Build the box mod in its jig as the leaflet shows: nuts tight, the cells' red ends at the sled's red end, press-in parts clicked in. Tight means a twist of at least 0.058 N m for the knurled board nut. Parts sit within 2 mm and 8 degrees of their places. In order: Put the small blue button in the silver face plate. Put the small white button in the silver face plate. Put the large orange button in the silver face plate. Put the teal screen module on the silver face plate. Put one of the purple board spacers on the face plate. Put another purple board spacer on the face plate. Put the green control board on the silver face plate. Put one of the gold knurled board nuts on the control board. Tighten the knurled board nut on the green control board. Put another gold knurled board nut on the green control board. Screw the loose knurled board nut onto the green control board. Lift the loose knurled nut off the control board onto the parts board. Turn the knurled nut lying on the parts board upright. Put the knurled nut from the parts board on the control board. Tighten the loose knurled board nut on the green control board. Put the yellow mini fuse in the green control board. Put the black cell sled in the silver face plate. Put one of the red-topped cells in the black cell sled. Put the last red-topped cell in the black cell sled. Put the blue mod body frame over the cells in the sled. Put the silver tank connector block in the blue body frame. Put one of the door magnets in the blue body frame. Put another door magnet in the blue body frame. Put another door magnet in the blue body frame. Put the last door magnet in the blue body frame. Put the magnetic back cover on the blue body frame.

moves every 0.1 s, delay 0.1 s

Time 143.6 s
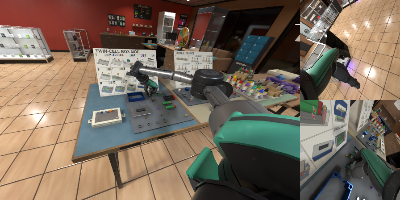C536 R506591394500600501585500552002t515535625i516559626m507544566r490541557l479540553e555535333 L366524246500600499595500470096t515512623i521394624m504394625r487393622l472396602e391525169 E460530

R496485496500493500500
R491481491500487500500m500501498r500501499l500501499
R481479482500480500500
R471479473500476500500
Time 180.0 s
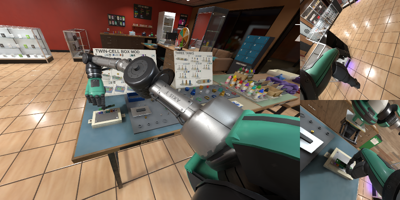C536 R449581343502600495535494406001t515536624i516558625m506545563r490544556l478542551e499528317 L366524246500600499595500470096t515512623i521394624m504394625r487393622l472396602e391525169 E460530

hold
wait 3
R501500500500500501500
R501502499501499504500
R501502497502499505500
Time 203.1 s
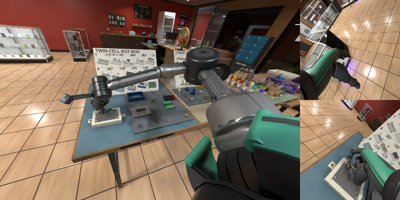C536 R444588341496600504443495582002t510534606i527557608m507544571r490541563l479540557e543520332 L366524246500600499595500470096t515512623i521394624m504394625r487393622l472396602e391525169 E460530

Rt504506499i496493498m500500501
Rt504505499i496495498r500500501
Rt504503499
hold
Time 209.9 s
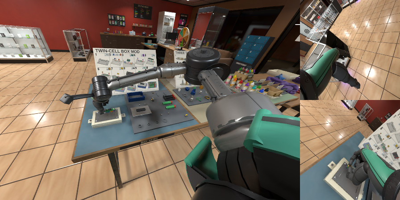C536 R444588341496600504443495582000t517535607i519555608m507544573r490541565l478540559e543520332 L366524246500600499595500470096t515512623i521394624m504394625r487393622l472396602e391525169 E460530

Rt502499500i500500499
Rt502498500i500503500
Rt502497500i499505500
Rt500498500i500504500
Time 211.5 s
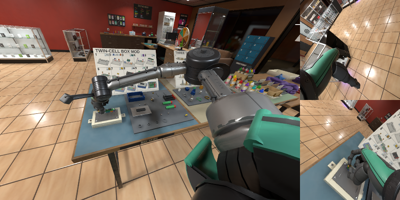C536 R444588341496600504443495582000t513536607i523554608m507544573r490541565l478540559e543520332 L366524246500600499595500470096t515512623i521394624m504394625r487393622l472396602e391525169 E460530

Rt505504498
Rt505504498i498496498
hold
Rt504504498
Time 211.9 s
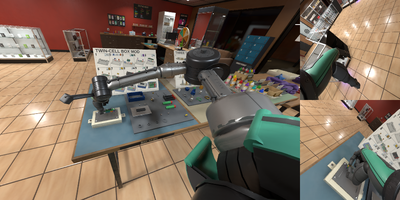C536 R444588341496600504443495582000t518535607i519555608m507544573r490541565l478540559e543520332 L366524246500600499595500470096t515512623i521394624m504394625r487393622l472396602e391525169 E460530

Rt502499499i499502499
Rt502498499i499505499
Rt501497500
Rt498498500i502503500
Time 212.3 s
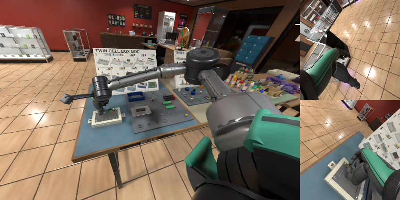C536 R444588341496600504443495582003t520533606i518559607m507544573r490541565l478540559e543520332 L366524246500600499595500470096t515512623i521394624m504394625r487393622l472396602e391525169 E460530

Rt493500500i506500500
Rt490501500i508497500
Rt492502500i507496500
Rt496503500i502495499
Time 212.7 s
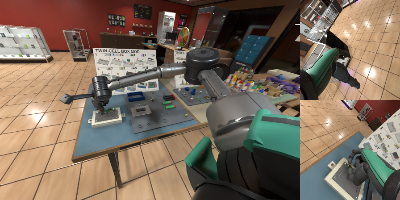C536 R444588341496600504443495582003t512533606i525558608m507544573r490541565l478540559e543520332 L366524246500600499595500470096t515512623i521394624m504394625r487393622l472396602e391525169 E460530

Rt502505500i498494499
Rt504507499i496493498
Rt504505499
Rt504503499i497496498
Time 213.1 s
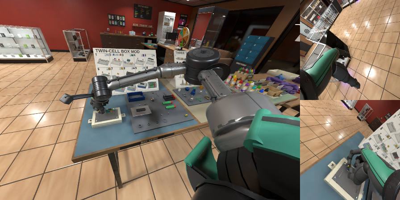C536 R444588341496600504443495582000t511537607i525553608m507544573r490541565l478540559e543520332 L366524246500600499595500470096t515512623i521394624m504394625r487393622l472396602e391525169 E460530

hold
Rt504503498i496497498
Rt505503498
Rt505503498i496497498
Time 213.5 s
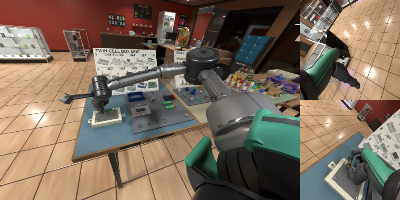C536 R444588341496600504443495582000t513536607i523554608m507544573r490541565l478540559e543520332 L366524246500600499595500470096t515512623i521394624m504394625r487393622l472396602e391525169 E460530

Rt505504498
Rt504504498
Rt504504498
Rt502499500i499500500
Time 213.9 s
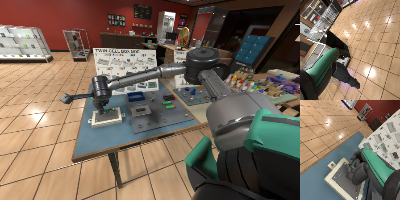C536 R444588341496600504443495582000t517535606i519555608m507544573r490541565l478540559e543520332 L366524246500600499595500470096t515512623i521394624m504394625r487393622l472396602e391525169 E460530

Rt502498500i499503500
Rt502497500i499505500
Rt499498499i500504499
Rt495499500i504502500
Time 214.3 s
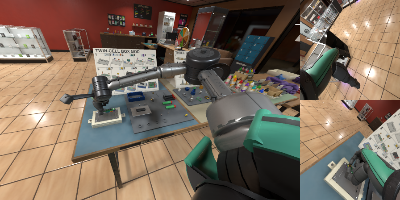C536 R445588341496600504443495582004t520533606i518559608m507544573r490541565l478540559e543520332 L366524246500600499595500470096t515512623i521394624m504394625r487393622l472396602e391525169 E460530

Rt491501500i508498500
Rt491502501i508497500
Rt495503500i505496499
Rt500504500i500495499
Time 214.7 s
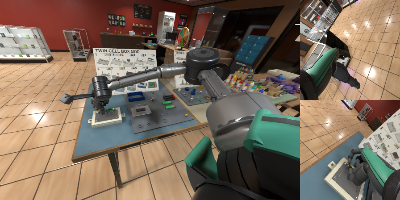C536 R444588341496600504443495582002t510534607i527557608m507544573r490541565l478540559e543520332 L366524246500600499595500470096t515512623i521394624m504394625r487393622l472396602e391525169 E460530

Rt503506498i496493498
Rt504506498i496493498
Rt504504499i497496499
hold
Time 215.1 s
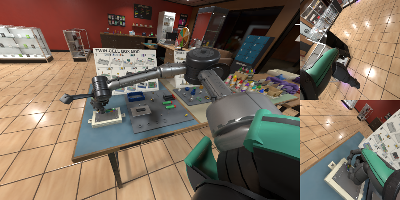C536 R444588341496600504443495582000t512537607i525553608m507544573r490541565l478540559e543520332 L366524246500600499595500470096t515512623i521394624m504394625r487393622l472396602e391525169 E460530

Rt504503499i496497498
Rt505503498
Ri497496497
Rt505504497i498496497
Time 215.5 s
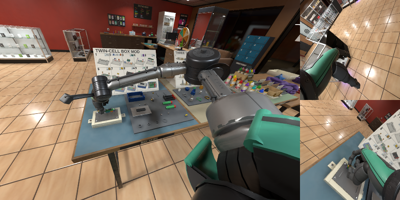C536 R444588341496600504443495582000t515536607i522555608m507544573r490541565l478540559e543520332 L366524246500600499595500470096t515512623i521394624m504394625r487393622l472396602e391525169 E460530

Rt505504498
Ri499496498
hold
Rt502499500i499502500
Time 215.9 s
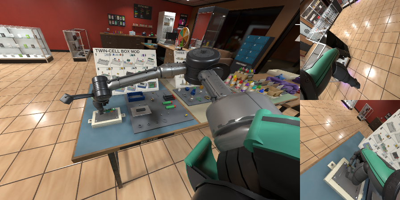C536 R444588341496600504443495582000t518535606i519555608m507544573r490541565l478540559e543520332 L366524246500600499595500470096t515512623i521394624m504394625r487393622l472396602e391525169 E460530

Rt502497500i499505500
Rt501497499
Rt496498499i502502499
Rt492500500i506499500
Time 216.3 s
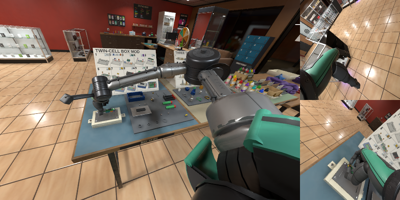C536 R444588341496600504443495582004t520532606i518559608m507544573r490541565l478540559e543520332 L366524246500600499595500470096t515512623i521394624m504394625r487393622l472396602e391525169 E460530

Rt490502501i508497500
Ri506496500
Rt498503500i502496499
Rt502505499i497494499
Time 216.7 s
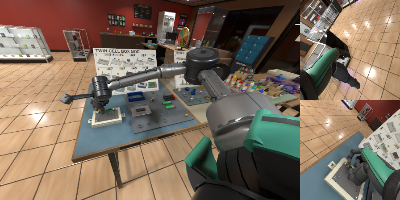C536 R444588341496600504443495582001t510534607i527556608m507544573r490541565l478540559e543520332 L366524246500600499595500470096t515512623i521394624m504394625r487393622l472396602e391525169 E460530

Rt504507498i496493498
Rt504505499i497495498
hold
Rt504503498i497496497
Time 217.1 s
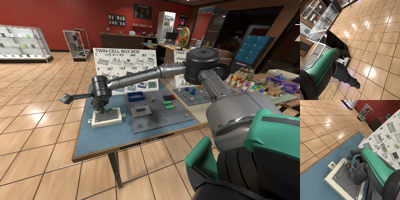C536 R444588341496600504443495582000t512537607i525553608m507544573r490541565l478540559e543520332 L366524246500600499595500470096t515512623i521394624m504394625r487393622l472396602e391525169 E460530

Rt505503498
Rt505503498i496496497
Rt505503498i496496497
Rt505504498
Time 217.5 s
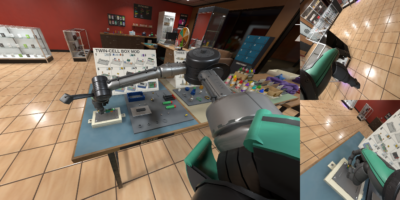C536 R444588341496600504443495582000t515535606i521555608m507544573r490541565l478540559e543520332 L366524246500600499595500470096t515512623i521394624m504394625r487393622l472396602e391525169 E460530

Rt505504498i499496498
hold
Rt502499500i500501500
Rt501498500i499504500
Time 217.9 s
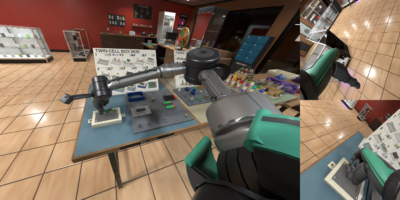C536 R444588341496600504443495582000t519535606i519555608m507544573r490541565l478540559e543520332 L366524246500600499595500470096t515512623i521394624m504394625r487393622l472396602e391525169 E460530

Rt501497500i499505500
Rt498498499i501503499
Rt494500500i505501500
Rt491501500i508498500
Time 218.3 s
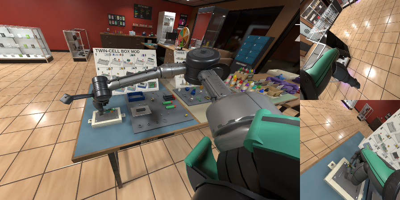C536 R444588341496600504443495582005t518532606i519559608m507544573r490541565l478540559e543520332 L366524246500600499595500470096t515512623i521394624m504394625r487393622l472396602e391525169 E460530

Rt491502500i507497500
Rt496503500i503496499
Rt501505500i499494499
Rt503506499i496493498
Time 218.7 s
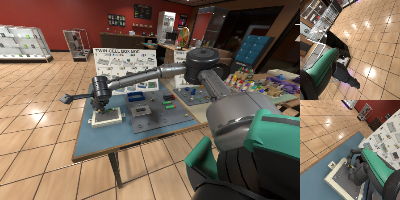C536 R444588341496600504443495582000t510535606i527556607m507544573r490541565l478540559e543520332 L366524246500600499595500470096t515512623i521394624m504394625r487393622l472396602e391525169 E460530

Rt504505499
Rt504503499
Ri497496498
Rt504503498
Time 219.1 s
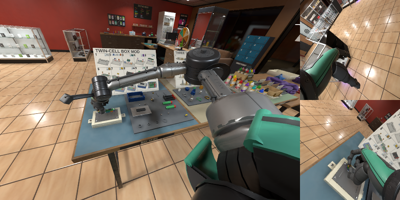C536 R444588341496600504443495582000t512537607i525554608m507544573r490541565l478540559e543520332 L366524246500600499595500470096t515512623i521394624m504394625r487393622l472396602e391525169 E460530

Rt505503498i497496498
Ri497496497
Rt505504498i497496497
Rt505504498
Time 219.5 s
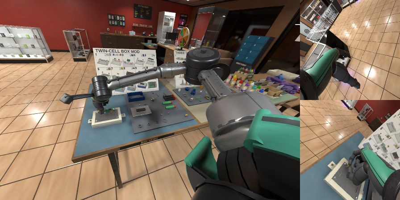C536 R444588341496600504443495582000t516536607i521555608m507544573r490541565l478540559e543520332 L366524246500600499595500470096t515512623i521394624m504394625r487393622l472396602e391525169 E460530

hold
Rt502499500i499500500
Ri500503500
Rt502497500i500505500
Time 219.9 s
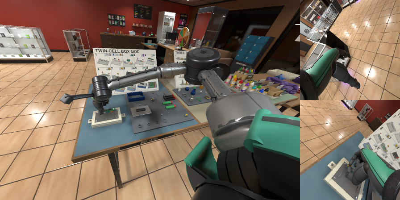C536 R444588341496600504443495582001t519534607i519556608m507544573r490541565l478540559e543520332 L366524246500600499595500470096t515512623i521394624m504394625r487393622l472396602e391525169 E460530

Rt500498499
Rt496499499i503502499
Rt492501500i507499500
Rt490502500i508497500
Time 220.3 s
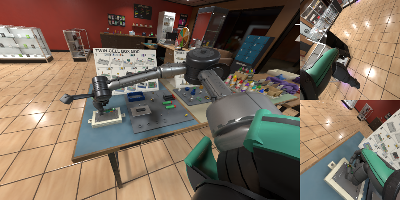C536 R444588341496600504443495582005t517532606i521560607m507544573r490541565l478540559e543520332 L366524246500600499595500470096t515512623i521394624m504394625r487393622l472396602e391525169 E460530

Rt494502500i505496500
Rt498504500i500495499
Rt503506499i497493498
Rt504507499i496493498
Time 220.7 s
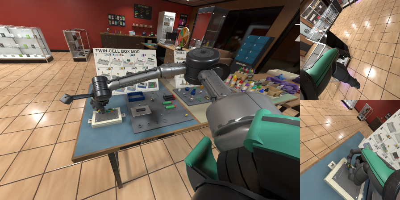C536 R444588341496600504443495582000t511536606i526554607m507544573r490541565l478540559e543520332 L366524246500600499595500470096t515512623i521394624m504394625r487393622l472396602e391525169 E460530

Rt504504499i497496499
Rt504503499
Rt504503498i497496498
Rt505503498
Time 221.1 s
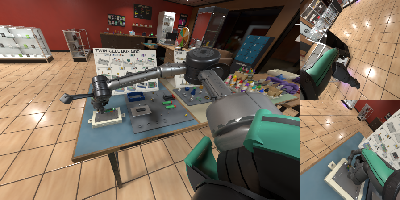C536 R444588341496600504443495582000t512537607i524554608m507544573r490541565l478540559e543520332 L366524246500600499595500470096t515512623i521394624m504394625r487393622l472396602e391525169 E460530

Rt505503498i497496498
Rt506504498i497496497
Ri497496497
Rt504504498
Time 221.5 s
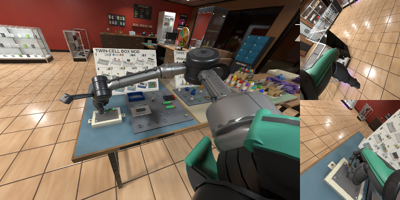C536 R444588341496600504443495582000t516535607i520555608m507544573r490541565l478540559e543520332 L366524246500600499595500470096t515512623i521394624m504394625r487393622l472396602e391525169 E460530

hold
Rt502499500i500501500
Rt502497500i499504500
Ri499505500
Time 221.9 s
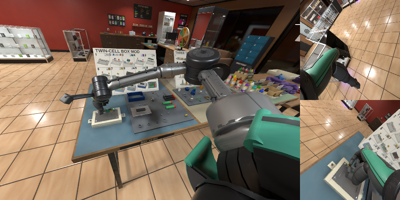C536 R444588341496600504443495582001t519534607i519556608m507544573r490541565l478540559e543520332 L366524246500600499595500470096t515512623i521394624m504394625r487393622l472396602e391525169 E460530

Rt498498499i502503499
Rt493500500i506500500
Rt490501500i508498500
Rt492502500i507496500
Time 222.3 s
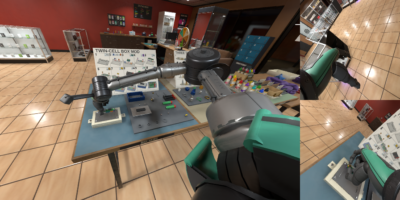C536 R444588341496600504443495582004t515533606i522559608m507544573r490541565l478540559e543520332 L366524246500600499595500470096t515512623i521394624m504394625r487393622l472396602e391525169 E460530

Rt496503499i502496499
Rt501505499i498494498
Rt504507499i496493498
Rt505505500
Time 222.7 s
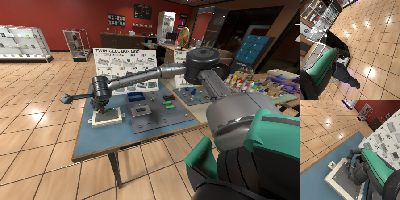C536 R444588341496600504443495582000t511536606i526554607m507544573r490541565l478540559e543520332 L366524246500600499595500470096t515512623i521394624m504394625r487393622l472396602e391525169 E460530

Ri497496499
Rt504503499
Rt504503498i496496498
Rt505503498i497496497
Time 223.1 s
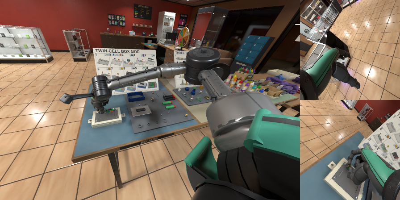C536 R444588341496600504443495582000t513537607i524554608m507544573r490541565l478540559e543520332 L366524246500600499595500470096t515512623i521394624m504394625r487393622l472396602e391525169 E460530

Ri497496497
Rt505504498i497496497
Rt505504498
hold
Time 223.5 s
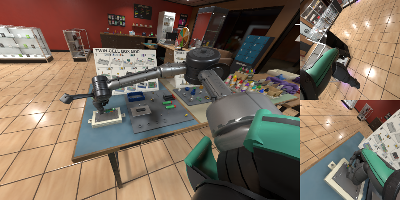C536 R444588341496600504443495582000t517536607i519555608m507544573r490541565l478540559e543520332 L366524246500600499595500470096t515512623i521394624m504394625r487393622l472396602e391525169 E460530

Rt502499500i500501500
Rt502498500i500503500
Rt502497500i500505500
Rt499498499
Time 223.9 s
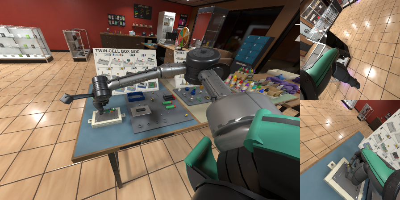C536 R444588341496600504443495582003t520533607i519558608m507544573r490541565l478540559e543520332 L366524246500600499595500470096t515512623i521394624m504394625r487393622l472396602e391525169 E460530

Rt495499500i504501500
Rt491501500i507498500
Rt491502500i508497499
Ri504496499
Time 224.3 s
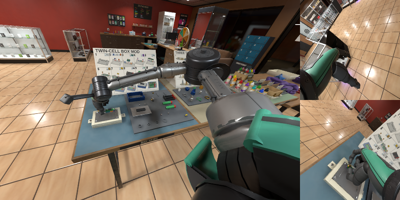C536 R444588341496600504443495582003t511533606i525558608m507544573r490541565l478540559e543520332 L366524246500600499595500470096t515512623i521394624m504394625r487393622l472396602e391525169 E460530

Rt500504499i500495499
Rt503506499i496493499
Rt504507499i496494499
Rt504504500
